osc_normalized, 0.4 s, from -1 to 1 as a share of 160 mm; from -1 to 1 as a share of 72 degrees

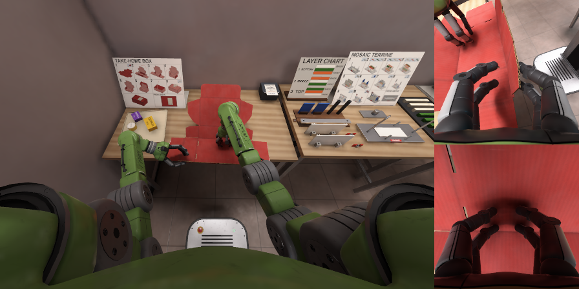R 563 -49 18, 1 0 -100, 0 100 0, 31, tips 18 -23 147, 18 23 146, -18 23 146, -18 -23 146. L 445 175 50, -4 -81 -59, -93 24 -27, 30, tips 19 23 147, 18 -23 147, -18 -23 146, -18 23 147. Base. Head 0 57. Camera 101 0 723, 54 0 -84, 0 -100 0

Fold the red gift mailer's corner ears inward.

[0.001, 0.001, 0.000, 0.000, 0.000, 0.000, 0.44, 0.008, 0.008, -0.001, 0.000, 0.000, 0.000, 0.000, 0.000, 0.000, 0.000, 0.000, 0.000, 0.326, -0.115, 0.045, 0.031, 0.144, 0.109, 0.54, 0.000, 0.000, 0.000, 0.000, 0.000, 0.000, 0.000, 0.000, 0.000, 0.000, 0.000, 0.000, 0.000, 0.000, 0.000, 0.000, 0.000]
